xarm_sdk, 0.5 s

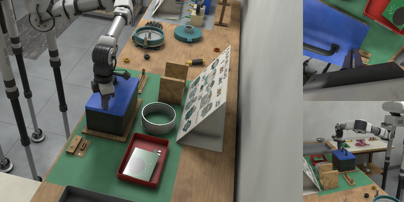R 665 -183 159, 1 0 -100, 76 -65 1, 8. Base. Camera 1191 -964 967, -30 71 -64, 90 44 7
arm.set_servo_cartesian([664.6, -183.3, 159.3, 179.7, -0.1, 49.2])
arm.set_gripper_position(62)
base.move(0.0, 0.0, 0.0)

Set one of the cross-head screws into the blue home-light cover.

arm.set_servo_cartesian([664.5, -183.3, 154.6, 179.7, -0.1, 49.2])
arm.set_gripper_position(0)
base.move(-0.1, 0.0, 0.0)
